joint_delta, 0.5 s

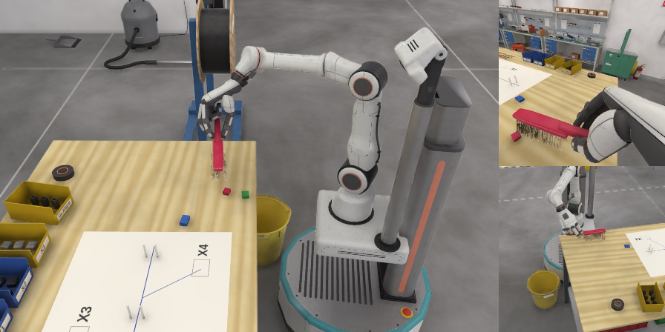R joints 22 -3 101 24 78 -62, 568 -1 915, -7 45 -89, 98 22 4, 16, tips 20 46 177, 34 83 179, 8 83 177, -14 60 80, -31 59 72. Torso joints 208. Camera 254 1300 1774, 12 -79 -60, -99 -15 0

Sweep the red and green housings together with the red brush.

R529367642507592383485t504528491i497485494m499490496r500500500l501500500
